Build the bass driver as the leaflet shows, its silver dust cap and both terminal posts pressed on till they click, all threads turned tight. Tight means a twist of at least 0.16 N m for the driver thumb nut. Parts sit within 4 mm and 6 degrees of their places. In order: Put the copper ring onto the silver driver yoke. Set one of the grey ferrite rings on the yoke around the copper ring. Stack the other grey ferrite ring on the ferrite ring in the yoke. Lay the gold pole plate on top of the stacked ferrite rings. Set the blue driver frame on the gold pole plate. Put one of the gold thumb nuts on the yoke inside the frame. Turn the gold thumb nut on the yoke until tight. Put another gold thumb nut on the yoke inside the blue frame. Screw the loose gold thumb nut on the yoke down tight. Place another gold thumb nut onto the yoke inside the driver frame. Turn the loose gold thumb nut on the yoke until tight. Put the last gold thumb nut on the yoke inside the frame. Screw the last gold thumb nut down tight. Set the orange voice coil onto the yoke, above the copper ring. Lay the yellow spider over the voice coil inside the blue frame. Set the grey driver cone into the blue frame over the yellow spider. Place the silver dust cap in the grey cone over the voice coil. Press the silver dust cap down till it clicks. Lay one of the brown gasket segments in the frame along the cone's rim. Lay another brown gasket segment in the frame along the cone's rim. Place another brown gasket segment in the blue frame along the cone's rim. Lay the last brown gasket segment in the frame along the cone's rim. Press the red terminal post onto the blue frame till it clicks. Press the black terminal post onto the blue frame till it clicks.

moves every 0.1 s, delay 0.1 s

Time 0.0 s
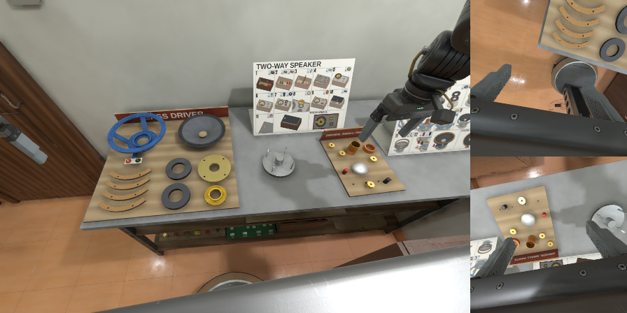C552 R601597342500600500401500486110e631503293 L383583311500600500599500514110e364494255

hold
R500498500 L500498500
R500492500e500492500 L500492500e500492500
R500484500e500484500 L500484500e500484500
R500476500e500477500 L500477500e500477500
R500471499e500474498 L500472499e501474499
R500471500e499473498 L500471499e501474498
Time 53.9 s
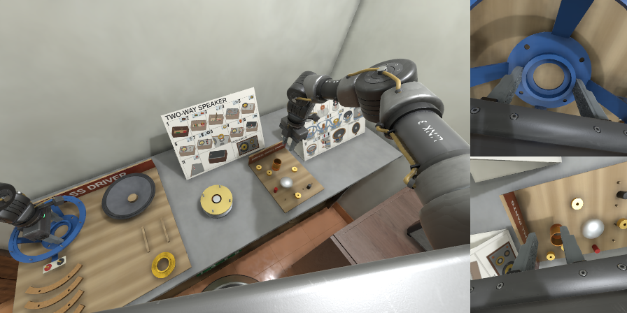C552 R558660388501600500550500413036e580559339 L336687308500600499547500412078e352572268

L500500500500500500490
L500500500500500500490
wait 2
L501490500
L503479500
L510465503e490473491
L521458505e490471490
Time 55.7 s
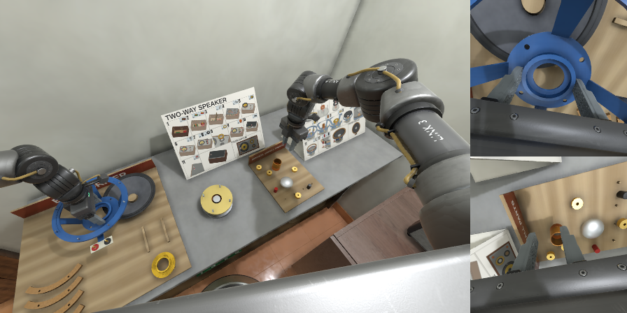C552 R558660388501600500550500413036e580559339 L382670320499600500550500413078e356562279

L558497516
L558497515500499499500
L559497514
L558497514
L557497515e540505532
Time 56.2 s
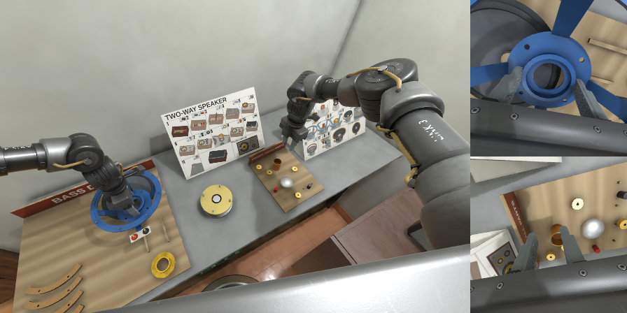C552 R558660388501600500550500413036e580559339 L410669326500600500551500414078e371565295

L558498515500499500500e545506532
L558498514e545504529
L558498514500499500500e548505527
L557497514e549504524
L558497515500499500500e552504522
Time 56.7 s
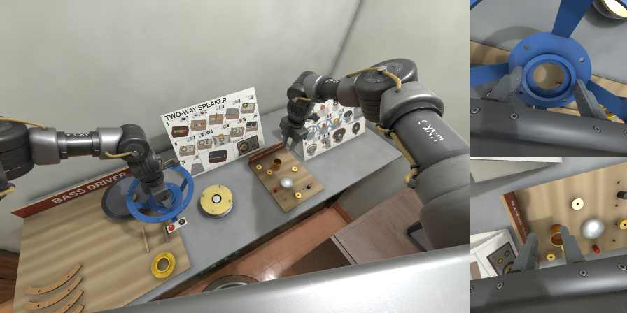C552 R558660388501600500550500413036e580559338 L437669333500600500552500415078e391568310

L558497515
L557497514500499500500
L555497513
L551497512500499499500
L541498510
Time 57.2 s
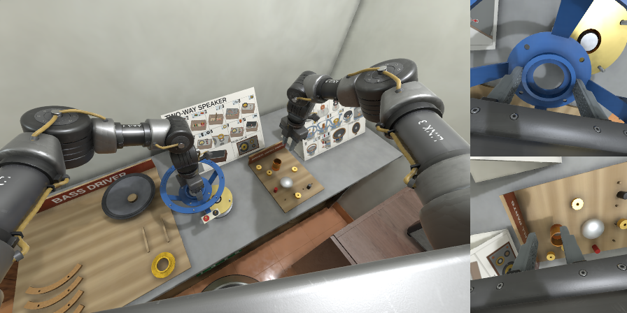C552 R558660388501600500550500413036e580559339 L465668340499600499554500416078e417570318

L527498507
L513498504
L504498501
hold
hold
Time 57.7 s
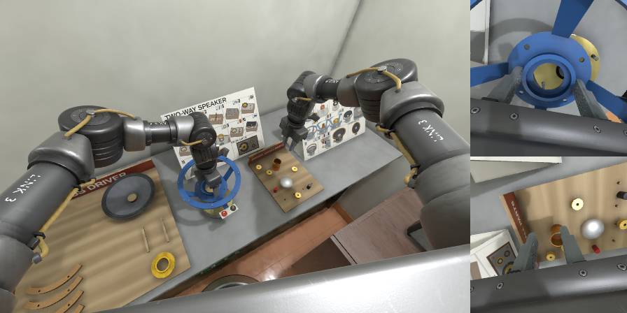C552 R558660388500600500550500413036e580559339 L477668343500600499554499416078e429571319

hold
L506502492
L511505484500499501500e508503500
L513507479
L511506482
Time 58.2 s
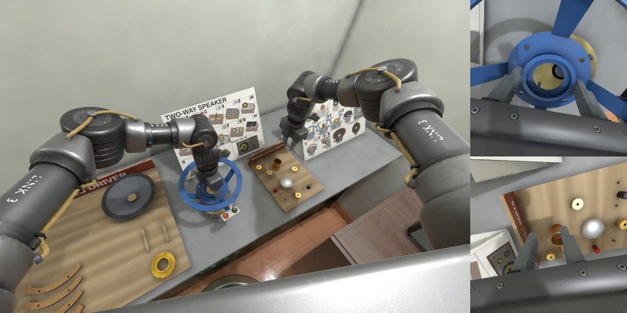C552 R558660388501600500550500413036e580559338 L479669341500600499554499416078e430572319

L507506488
L503505495
L500504499
L500504500
L500503500
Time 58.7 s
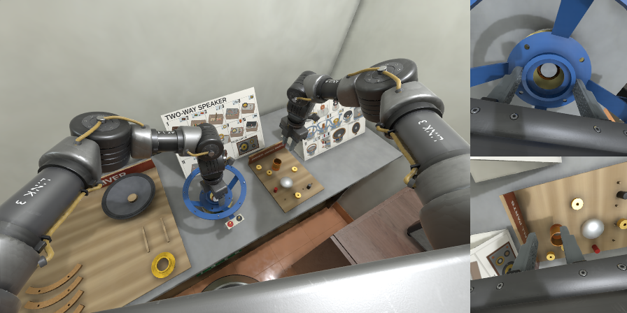C552 R558660388501600500550500413036e580559339 L482672336499600499555500416078e432575319

L500504499
L500506499
L500509499
L500509500
L500509500501500500500
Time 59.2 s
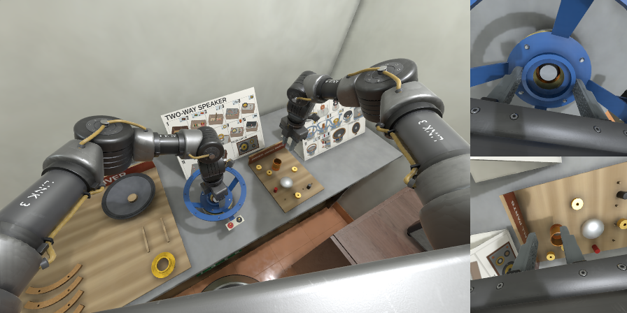C552 R558660388500600500550500413036e580559339 L482676336499600499555500416078e433577318

hold
hold
hold
R496502496500497500500 L499500500500500500510
R491505491500493500500
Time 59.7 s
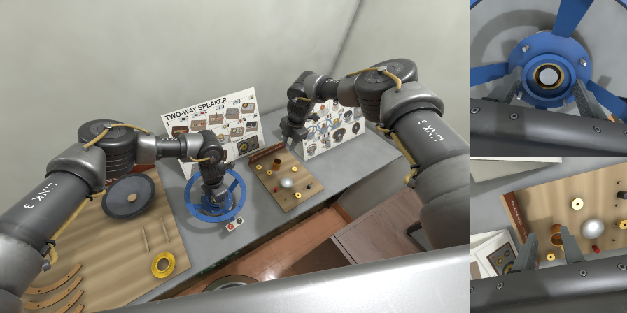C552 R558660388501600500550500413036e580559339 L482678336499600500555500416078e433579317

R485509485500488500500
R481512481500485500500 L500500499
R478514478499482500500
R477514477499481500500 L500499499
R476514477500481500500 L500492500
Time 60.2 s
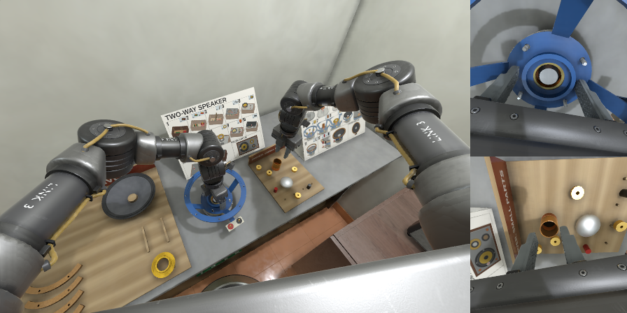C552 R550665380501600500568500427036e579560339 L482678336499600500555500416088e433579318

R476515477500481501500 L500483500
R479517479500483501500 L500471500
R483520484500487500500 L500463500
R490521490500492500500 L501458500e495470507
R495519495 L500460500e497466507
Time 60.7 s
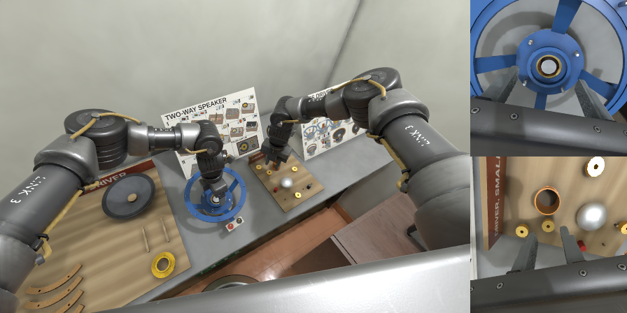C552 R540674371500600500585500448036e576564339 L482667336499600500555501416088e431573319

R500512499500499500500 L500468500e501468506
L500478500e499477503
L501488500e502487502
hold
hold
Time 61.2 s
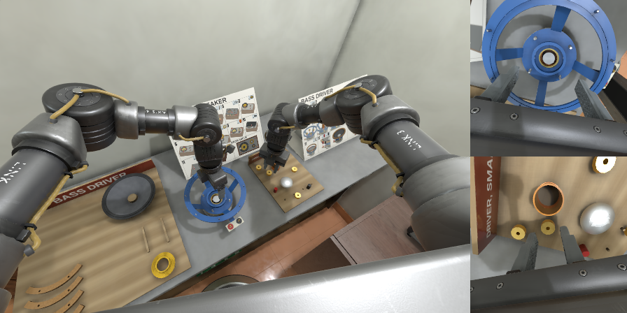C552 R540678370500600500586500450036e573568338 L482655336499600500555501416088e430560321

hold
hold
R500501500500497500500 L500500499
R500502500500494500500
R499504500500490500500e499505499
R500505500500487500500e500509499
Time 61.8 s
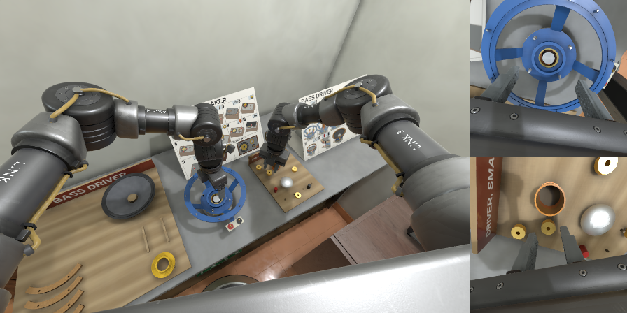C552 R540678370500600500588500453036e573568338 L482655336499600500555500416088e430560321

R500507500500485500500
R501507500500484500500
R499507500500486500500
R500508500500489500500e500507497
R500510500e501512496
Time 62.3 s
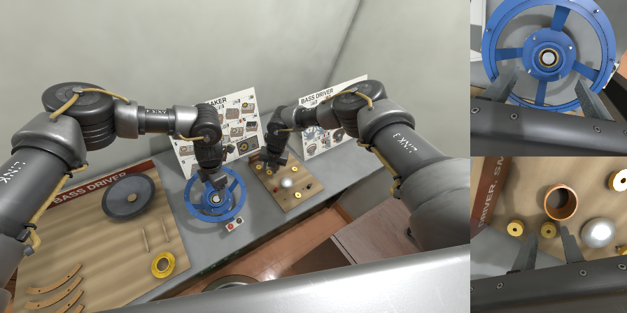C552 R539681370500600500597500475036e572570338 L482655336499600500555500416088e430560321

R501512500
R500509500 L500500500
R499505500500500500464
hold
R500501499
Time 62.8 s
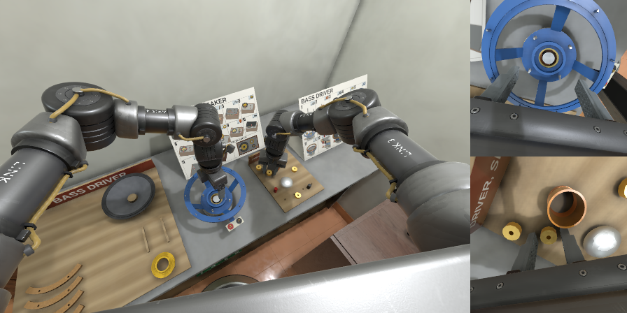C552 R539686371500600500598500480036e571575337 L482655336499600500555500416088e430560321

hold
hold
hold
hold
R500490500500499500500 L491500496
R498478499500498500500 L480501492
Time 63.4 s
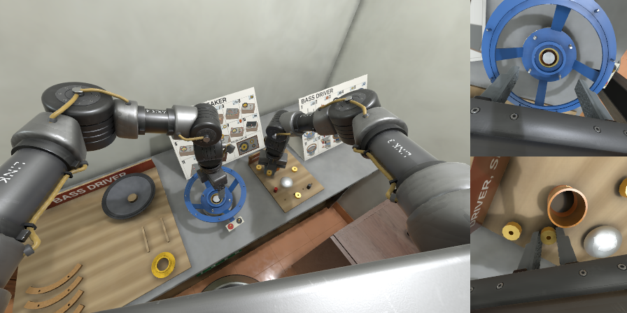C552 R539686370500600500598500480023e571575337 L482655336499600500555500416088e430560321

R490463496500494500500 L465502486
R481456490500490500500 L454503482
R471457486500484500500 L446503479
R466463483500481500500 L444504478e447498486
R463469482500479500500 L444504478
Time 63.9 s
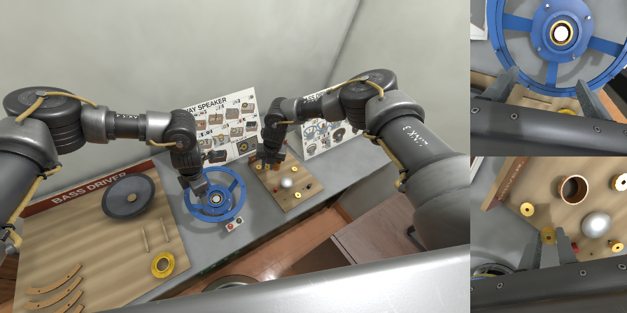C552 R533670368500600500600500492023e573563339 L465656330499600500555500416088e412561319

R464473483500479500500 L445504479
R464477482499478500500 L444503478
R464481482499479500500 L444503478
R463486482500479500500 L445504478
R464491482500479500500 L445504478e453497466
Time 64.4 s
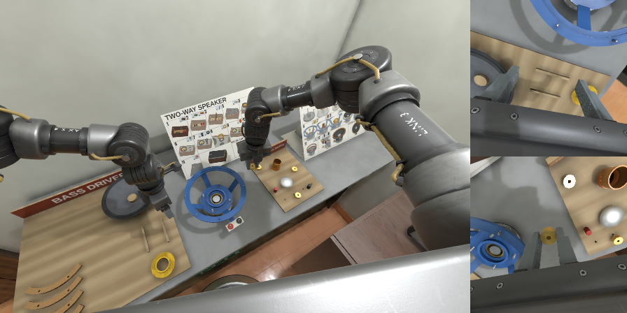C552 R516658359500600500596500527023e563553340 L438657319499600500555500416088e386560308

R464496482500479500500 L445504478e453496462
R464499482500479500500 L445503479e454496458
R464503482500479500500 L447504479e458496457
R464508483500479500500 L450503480
R469521485500482500500 L461502485
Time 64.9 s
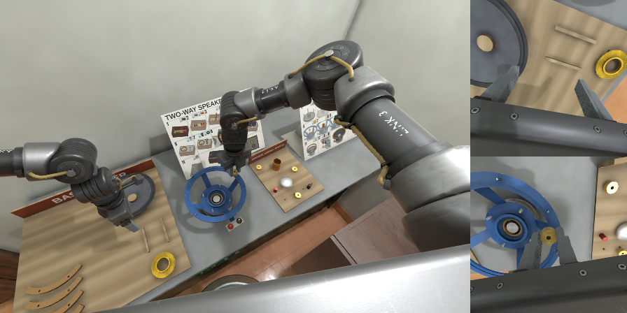C552 R498656351500600500581500559023e548551339 L412659309500600500555500416088e363559289

R476532488500486500500 L473501490500500500500
R486534493500491500500 L487501495
R495528498
R500516500
hold
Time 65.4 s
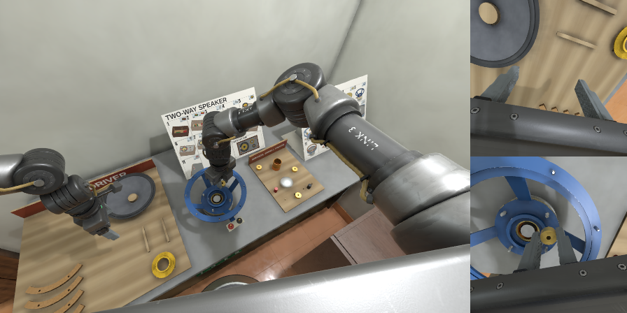C552 R488668346501600500567500575023e536561336 L400660305500600500555500416088e356559279

hold
hold
hold
R496500504
R492500507
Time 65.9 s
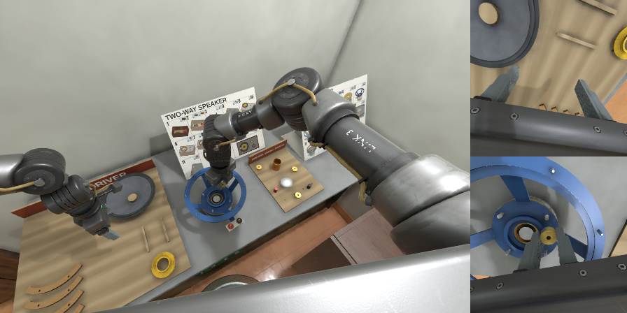C552 R488670346500600500567500575023e535562336 L400660305500600500555500416088e356559279

R490500508
R492500507
R495502505
R498503502e499509499
R500504500e503508499
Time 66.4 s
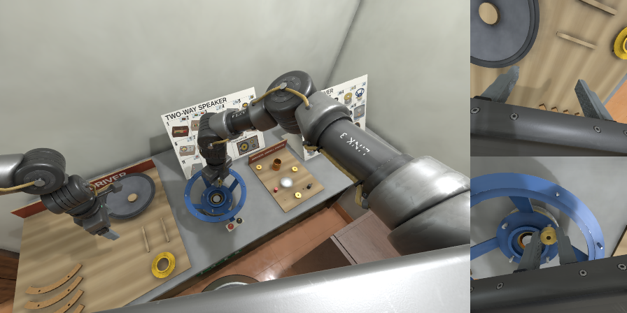C552 R485670349501600500567500575023e531563334 L400660305500600500555500416088e356559279

R501504500
R501504500
R500505500
R500508500
R500510500
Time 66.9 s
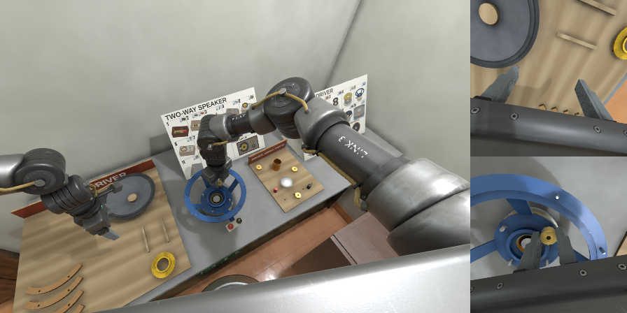C552 R485672349501600500567500575023e531566334 L400660305500600500555500416088e355559279

R500509500
hold
hold
hold
R500500500500521501500
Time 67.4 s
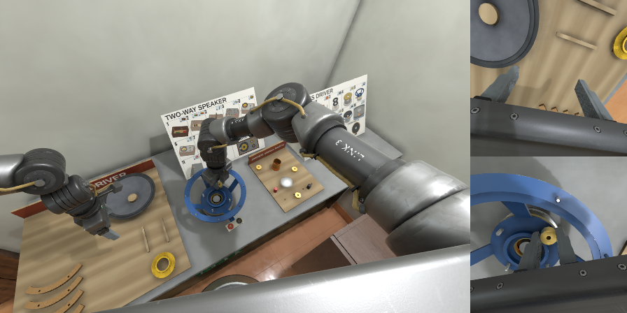C552 R485675350501600500567500575023e531569333 L400660305500600500555500416088e355559279

R500500500500542501500
R500500500500556500500
R500500500500557500500
R500500500501557500500
R500500500500557500500
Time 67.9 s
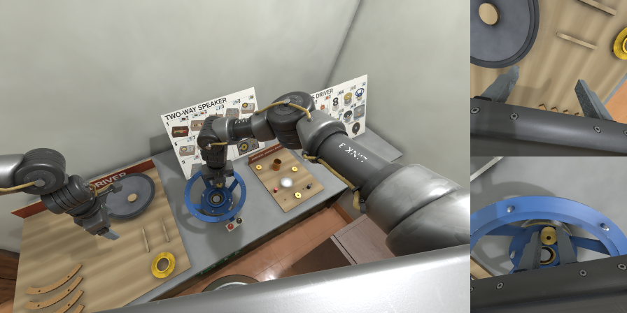C552 R485675349500600500599500512023e533574333 L400660305500600500555500416088e355559279

R500500500500556500500
R500500500500557500500
R500500500500558500500e505511497
R500500500500557500500
R500500500501557500500
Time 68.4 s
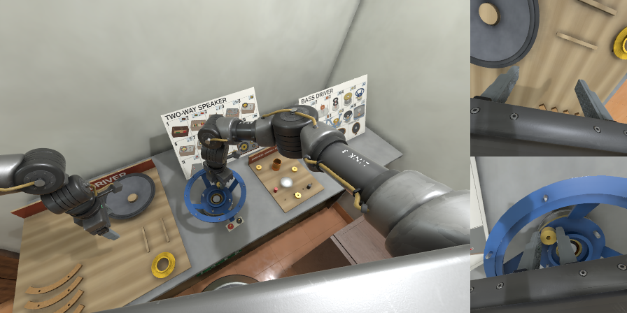C552 R485675349500600500567500426023e536581331 L400660305500600500555500416088e355559279

R500500500501557500500e503508498
R500500500500557500500
R500500500500556500500e502501499
R500500500501556500500e501500500
R500500500501557500500e500497501
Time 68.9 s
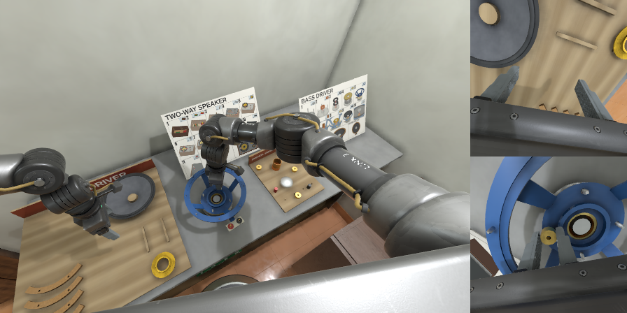C552 R485675349500600500480500402023e537584330 L400660305500600500555500416088e355559279

R500500500501557500500e500498501
R500500500501558500500e501500500
R500500500501557500500e500500500
R500500500500554500510
R500500500500539500500
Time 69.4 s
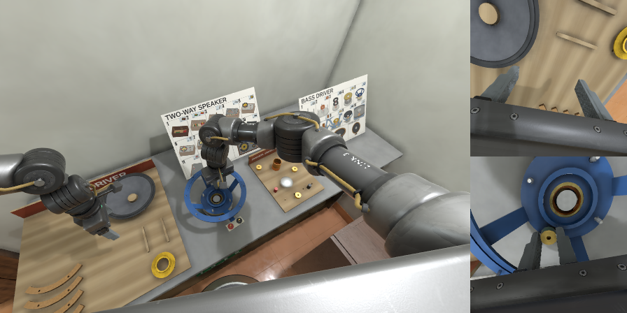C552 R485675349500600500409500459023e537584331 L400660305500600500555500416088e355559279

R500500500500522500500
hold
R500500499500502500500
hold
hold
hold
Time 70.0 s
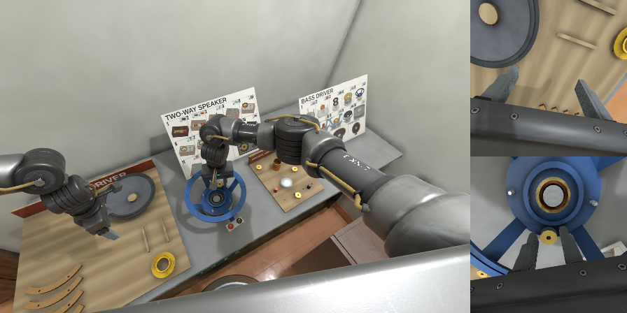C552 R485675349500600500401500486033e538585330 L400660305500600500555500416088e356559279

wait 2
R500500500500478500500
R500500500500456500500
R500499500500443500500e497485505
R500499500500441500500
R500499501500441500500
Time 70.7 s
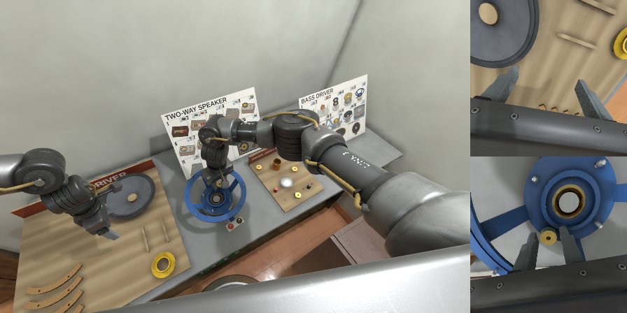C552 R485675349500600500423500436033e537583331 L400660305500600500555500416088e355558279

R500500501500441500500
R501500500500441500500e496485503
R501500500500442500500
R500499500500441500500
R500500500500441500500
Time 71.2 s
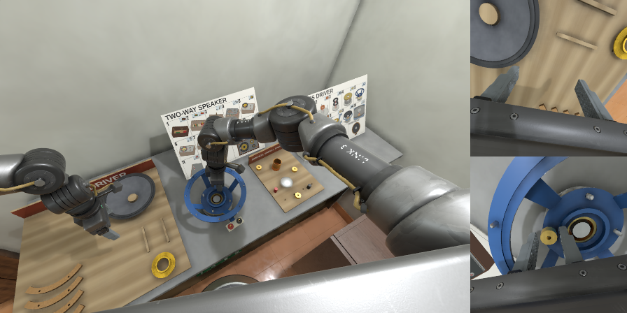C552 R485675349500600500510500401033e535576332 L400660305500600500555500416088e355559279

R500499500500441500500e491482502
R500500500500442500500
R500499500500441500500e492488501
R500500500500441500500e497495500
R500500500500442500500e500500500
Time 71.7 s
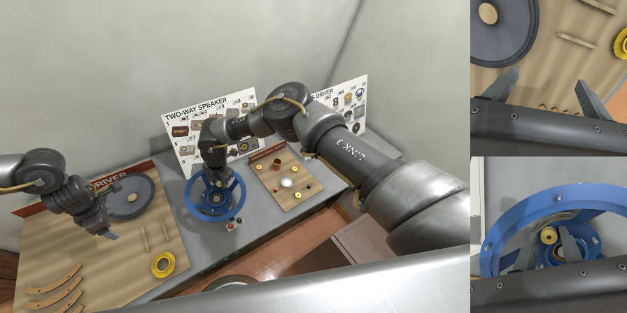C552 R485675349500600500589500453033e531568333 L400660305500600500555500416088e356558279

R500500501500441500500e499502500
R500500500500441500500e499501500
R500500499500441500500e500500500
R500499499500441500500e500499500
R501499500500441500500e499499501
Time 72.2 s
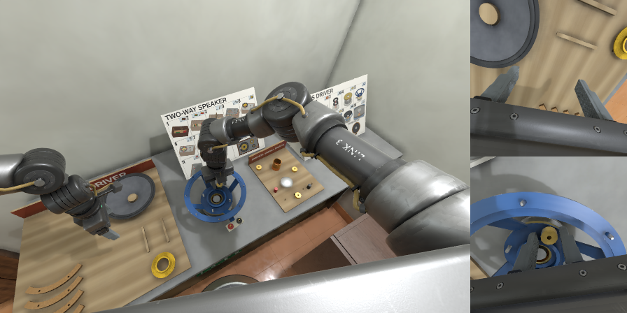C552 R485675349500600500588500548033e531568333 L400660305500600500555500416088e356559279

R501500500500442500500e501499500
R500500500500441500500e500500500
R500499500500441500500e502500500
R500500500500441500500e500501500 L500500500
R500500500500441500500e500499500
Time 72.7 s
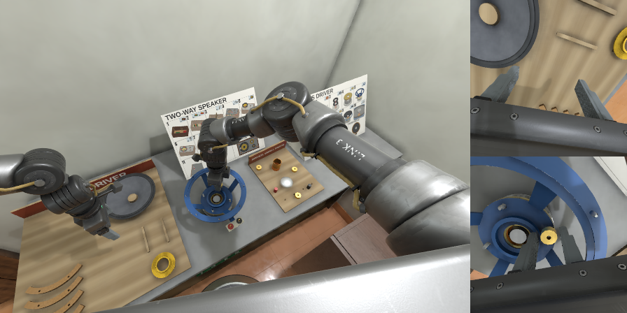C552 R485675349500600500510500599033e531568333 L400660305500600500555500416088e356559279

R500500500500441500500e500500500
R500500500500441500500e500500500
R500499500500444500467
R501500500500460500500
R500499500500477500500
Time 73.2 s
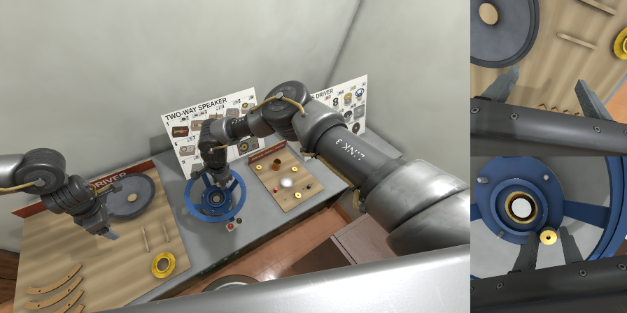C552 R485675349500600500425500566033e531568333 L400660305500600500555500416088e355559279

R500500499
hold
hold
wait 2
R500500499500523500500
R500500499500546500500
